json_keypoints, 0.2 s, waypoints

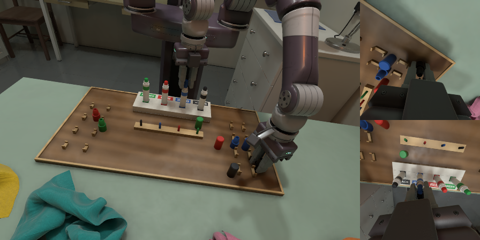R 374 45 130, 1 1 -100, 33 -94 0, 21. L 570 286 29, 0 0 -100, 91 41 0, 22. Base. Camera 941 51 465, -75 -1 -66, -12 99 12
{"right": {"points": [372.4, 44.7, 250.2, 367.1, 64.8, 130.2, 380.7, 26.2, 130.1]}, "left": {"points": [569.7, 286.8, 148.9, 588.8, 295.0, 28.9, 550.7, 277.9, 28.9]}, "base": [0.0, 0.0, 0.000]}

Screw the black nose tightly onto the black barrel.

{"right": {"points": [372.5, 44.6, 248.9, 366.4, 67.0, 129.0, 381.7, 23.7, 128.9]}, "left": {"points": [570.1, 286.8, 148.5, 579.3, 290.6, 28.5, 561.0, 282.4, 28.5]}, "base": [-0.1, 0.2, 0.000]}
